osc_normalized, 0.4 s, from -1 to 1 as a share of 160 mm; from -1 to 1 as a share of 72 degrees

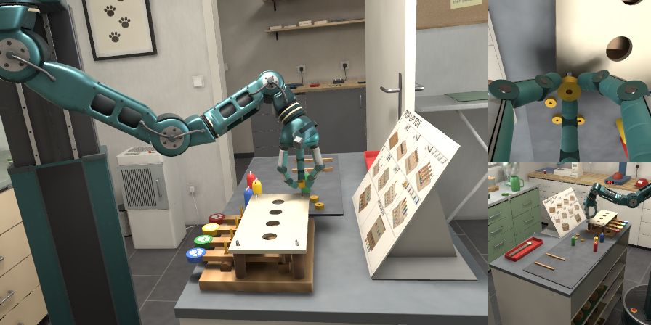R 162 566 133, 0 0 -100, -82 -57 0, 21, tips 0 -19 152, 16 9 152, -16 9 152. Base. Camera 1018 177 466, -92 27 -28, 30 95 -10

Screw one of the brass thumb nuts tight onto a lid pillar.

[-0.002, -0.004, -0.078, 0.000, 0.000, 0.000, 0.93, 0.000, 0.000, 0.000, -0.006, 0.000, 0.000, 0.000, 0.000, 0.000, 0.000, 0.000, 0.000]
